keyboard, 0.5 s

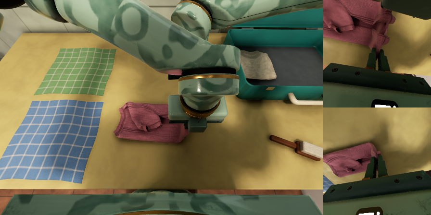R 77 356 256, 6 99 -16, 100 -6 0, 7. L 76 355 152, 7 100 7, 100 -7 -2, 8. Base. Head 0 60. Camera 1239, 0 87 50, 100 0 0

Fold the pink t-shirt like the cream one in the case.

R> a47 r18 w1 l3 L> a46 r17 w3 l3 x1
